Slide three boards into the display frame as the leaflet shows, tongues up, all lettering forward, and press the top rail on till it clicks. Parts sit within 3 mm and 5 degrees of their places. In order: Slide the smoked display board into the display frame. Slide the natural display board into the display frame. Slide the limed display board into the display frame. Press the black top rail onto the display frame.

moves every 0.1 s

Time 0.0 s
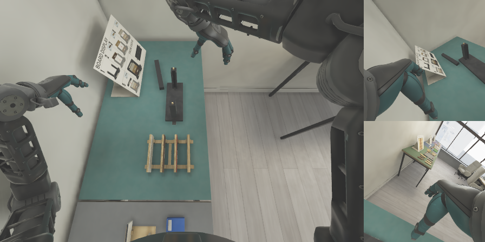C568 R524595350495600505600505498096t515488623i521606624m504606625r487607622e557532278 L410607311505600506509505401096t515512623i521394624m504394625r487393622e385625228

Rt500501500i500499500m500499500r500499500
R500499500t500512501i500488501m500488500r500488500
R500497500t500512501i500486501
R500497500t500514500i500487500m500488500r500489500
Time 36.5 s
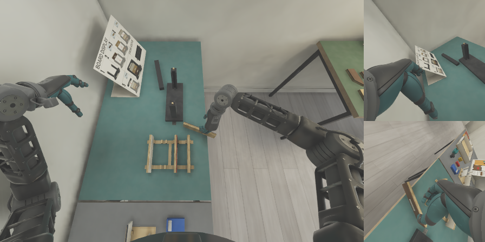C568 R529667311468589533498534406034t515522624i521571625m504571626r488572621e608599263 L410606311505600506509505401096t515512623i521394624m504394625r487393622e385625228

R496502497486510507500
R496502497487510507500
R496501497487510508500
R496501497488510508500
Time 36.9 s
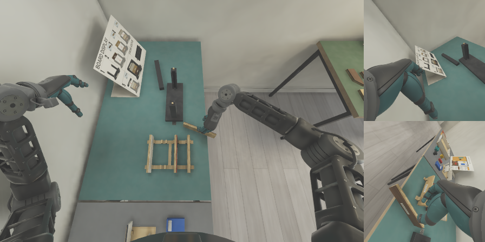C568 R527668309462591519480513403034t515522624i521571625m504571626r488572621e607603262 L410606311505600506509505401096t515512623i521394624m504394625r487393622e385625228

R496501498490508506500
R497501499493505504500
R499501499496503502500
hold
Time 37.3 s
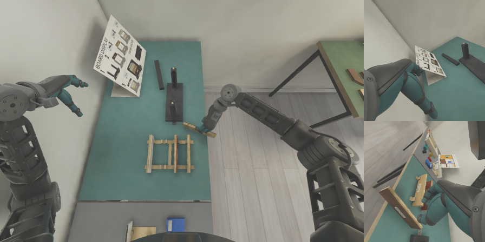C568 R526668308458590513471500404034t515522624i521571625m504571626r488572621e606605262 L410606311505600506509505401096t515512623i521394624m504394625r487393622e385625228

hold
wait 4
R500500499
hold
hold
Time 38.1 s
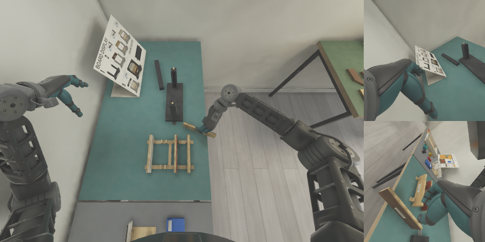C568 R526668308458590513471500404034t515522624i521571625m504571626r488572621e606605261 L410606311506600506509505401096t515512623i521394624m504394625r487393622e385625228

hold
R499509500t500502500i500499500m500499499r500498500
R498520501t500508499i500496499m500497499
R498530501500499500500t500503500i500499500m500499500
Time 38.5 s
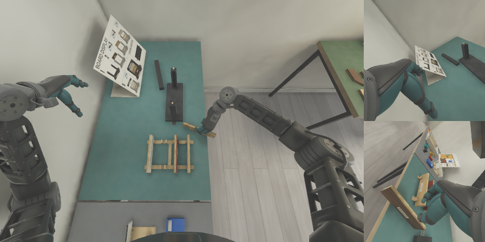C568 R525674308458590513471500404027t515527623i521569625m504569625r488571621e605607261 L410606311505600506509505401096t515512623i521394624m504394625r487393622e385625228

R498534501t500508498i500495499m500497499e488510502
R498534501t500501500i500499500m500499500e488509502
R499530501t500496501i500501500m500500501
R500525500i500503501m500501501
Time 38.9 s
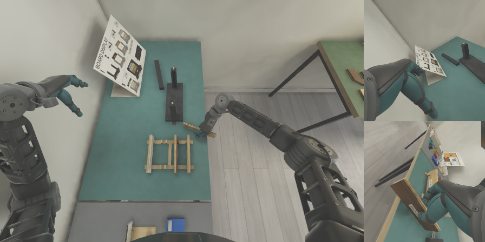C568 R525688308458590512471500404027t515527624i521568625m504569625r488570621e599611262 L410606311505600506509505401096t515512623i521394624m504394625r487393622e385625228

R500518500
R500510500
hold
hold
hold
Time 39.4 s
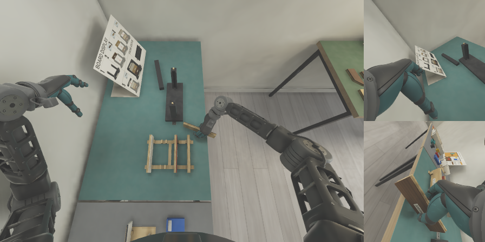C568 R525691308458590513471500404030t515524624i521570625m504569625r488570621e597613262 L410606311505600506509505401096t515512623i521394624m504394625r487393622e385625228

hold
Rt500505500i500495500m500495500r500496500
hold
Rt500505500i500495500m500495500r500496500
Rt500504500i500495500m500495500r500496500
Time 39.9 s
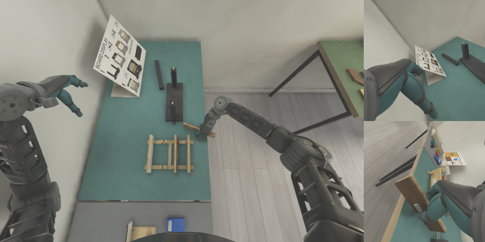C568 R525691308458590513471500404019t515530624i521564625m504563626r488566621e597613262 L410606311506600506509505401096t515512623i521394624m504394625r487393622e385625228

Rt500503500i500495500m500495500r500496500
Rt500503500i500494500m500494500r500496500
Rt500504500i500494500m500494500r500496500
Rt500499500i500496500m500494500r500496500
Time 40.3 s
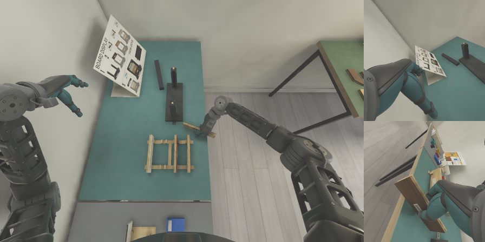C568 R525691308458590513471500404011t515532625i521558626m504557626r488561621e597613262 L410606311506600506509505401096t515512623i521394624m504394625r487393622e385625228

Rt500504499i500497499m500499499r500491500
Rt501513496i500494497m501498498
Rt502521493i499491496m501497497
Rt502521493i499490496m500495498
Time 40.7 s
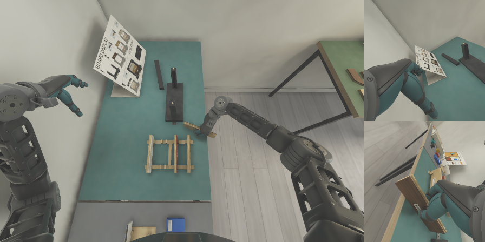C568 R525691308458590513471500404009t516533624i521558625m504557625r488554622e597613262 L410606311506600506509505401096t515512623i521394624m504394625r487393622e385625228

R500498500t501520493i499488496m500495498r500497499
R500487500
R500473500r500497498
R501460500
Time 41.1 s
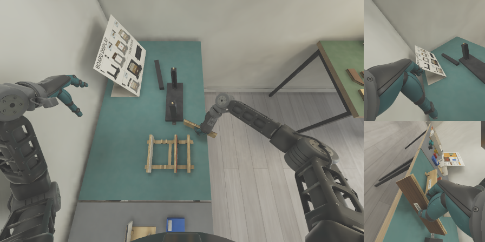C568 R525683308458590513471500404009t516534624i521558626m504556625r487554621e599611262 L410606311506600506509505401096t515512623i521394624m504394625r487393622e385625228

R501452500e517481502
R500448501e516479503
R499448500e513481503
R499448500e511482502
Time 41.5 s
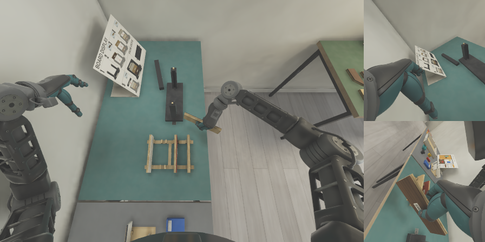C568 R525661308458590513471500404009t516534624i521558626m504556625r487554621e606603263 L410606311506600506509505401096t515512623i521394624m504394625r487393622e385625228

R499448500500501500500e509482503
R496449504500504500500e506483504
R493455510500507500500e502485506
R487470516500512501500
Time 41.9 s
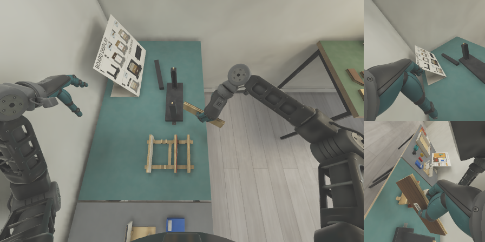C568 R523642310459590516466501406009t516534624i521558626m504556625r487554621e609595264 L410606311506600506509505401096t515512623i521394624m504394625r487393622e385625228

R483486521501516500500
R482496522501517500500
R482499523501518500500
R482501524502518500500
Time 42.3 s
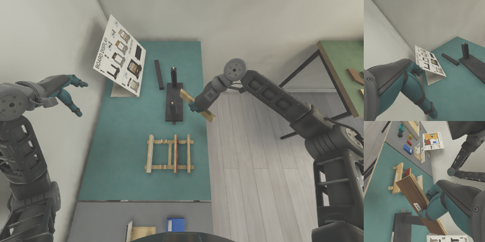C568 R515638322466590528440502420009t516534624i521558626m504556625r487554621e605595267 L410606311505600506509505401096t515512623i521394624m504394625r487393622e385625228

R482500523502518500500t499519493
R481500523502518501500
R482500523502518501500e490498507
R481500523502517500500e488497508
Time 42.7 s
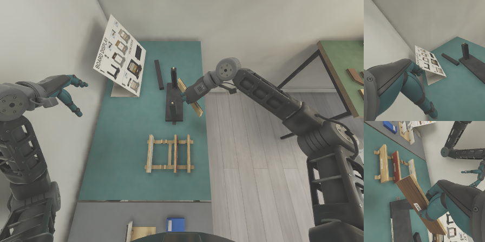C568 R507639332475589538421504439009t516534624i521558626m504556625r487554621e601595270 L410606311505600506509505401096t515512623i521394624m504394625r487393622e385625228

R481500523501517500500e487496509
R481501523501518500500
R482500523502518500500
R482501523502518500500
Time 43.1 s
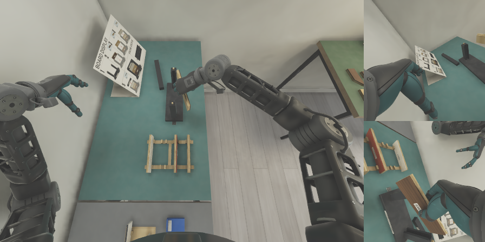C568 R499639343487589545408505462009t516534624i521558626m504556625r487554621e594594274 L410606311505600506509505401096t515512623i521394624m504394625r487393622e385625228

R481501524502518500500
R479502526502517500500
R478504527502515500500
R481507523501510500500
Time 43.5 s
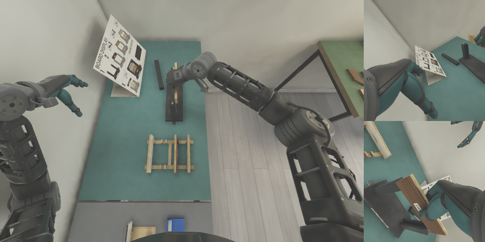C568 R490641354498588548401506485009t516534624i521558626m504556625r487554621e584593279 L410606311505600506509505401096t515512623i521394624m504394625r487393622e385625228

R486508518
R493505510
R498502503
hold
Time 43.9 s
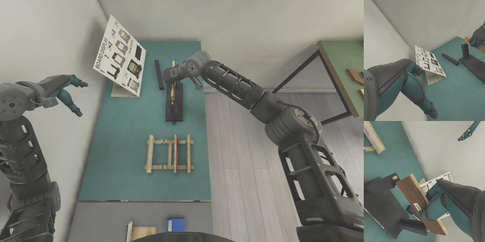C568 R488642358499588548401506487009t516534624i521558626m504556625r487554621e577593280 L410606311505600506509505401096t515512623i521394624m504394625r487393622e385625228

R501500500500501499500
hold
hold
R498503501499499501500
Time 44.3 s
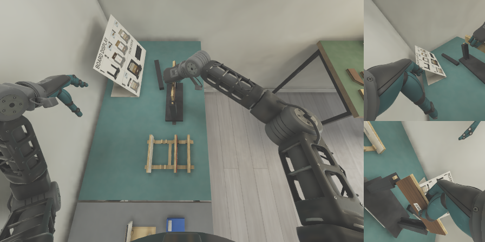C568 R488643358500588548401507488009t516534624i521558626m504556625r487554621e577593280 L410606311506600506509505401096t515512623i521394624m504394625r487393622e385625228

R496506503498498502500
R496508503498498502500
R498509502498498501500
R500508500
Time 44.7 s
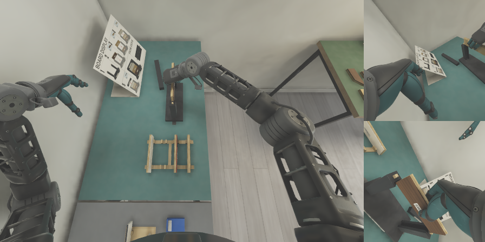C568 R487646359497589545401504485009t516534624i521558626m504556625r487554621e574595280 L410606311505600506509505401096t515512623i521394624m504394625r487393622e385625228

R499505498
R500503499499500500500
R500502500
R500502500499500500500
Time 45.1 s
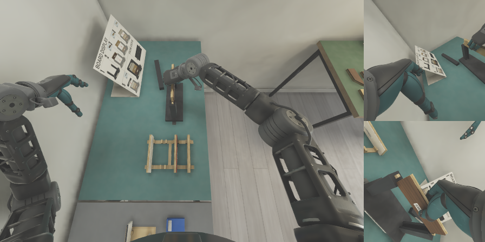C568 R486648359497590544401504484009t516534624i521558626m504556625r487554621e573595280 L410606311505600506509505401096t515512623i521394624m504394625r487393622e385625228

R500502500498500500500
R500502500
R500503501498500500500
R500504501
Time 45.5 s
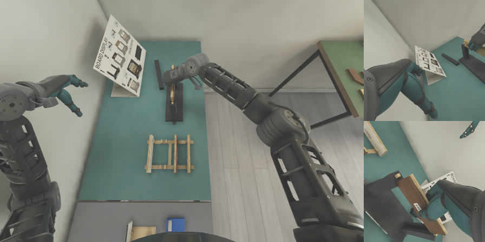C568 R486649359497591542401504484009t516534624i521558626m504556625r487554621e571596280 L410606311505600506509505401096t515512623i521394624m504394625r487393622e385625228

R500504501499500500500t498519493i499487495m500496498r501497499
hold
R500501500
hold
hold
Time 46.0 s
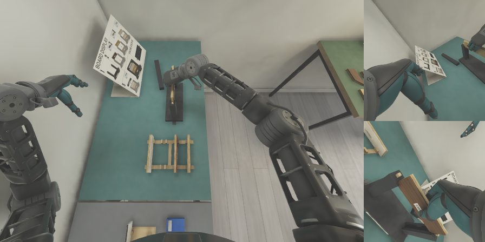C568 R486650359497591541401503484009t515534624i520558626m504556625r487554621e571596280 L410606311505600506509505401096t515512623i521394624m504394625r487393622e385625228

R500506500t500523491i500484494m501494498
R501514501499500500500t502536482i499476489m501490496r501495498
R500518500t504542476i499473486m501488494r501494497
R500519500t504543475i498471485m501487493e496505498
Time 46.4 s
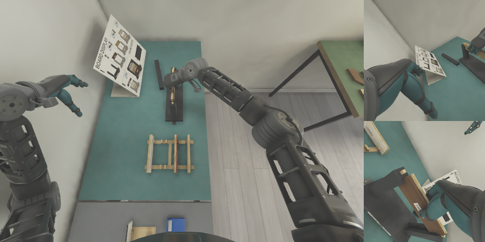C568 R486656359497592540401503484007t516535624i521558626m504556625r488554621e569598280 L410606311505600506509505401096t515512623i521394624m504394625r487393622e385625228

R501520500e496505498
R500520500i498471485
R500519500m499486493
R500517500
